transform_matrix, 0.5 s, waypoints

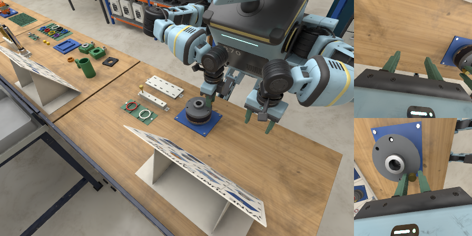R 432 34 916, 1 -1 -100, -99 -14 -1, 27. L 469 248 963, 1 1 -100, -1 -100 -1, 64. Base. Camera 939 324 1522, -45 -44 -77, -64 77 -7
right matrix: 0.138 -0.990 0.006 0.432 -0.990 -0.138 -0.006 0.034 0.007 -0.005 -1.000 0.916; gripper: 0.027
left matrix: 1.000 -0.009 0.010 0.469 -0.009 -1.000 0.008 0.248 0.010 -0.009 -1.000 0.963; gripper: 0.064
base: 0.000 0.000 0.000

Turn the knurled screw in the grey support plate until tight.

right matrix: 0.932 -0.363 0.003 0.432 -0.363 -0.932 -0.004 0.035 0.004 0.002 -1.000 0.917
left matrix: 1.000 -0.014 0.007 0.470 -0.014 -1.000 0.008 0.249 0.007 -0.008 -1.000 0.962
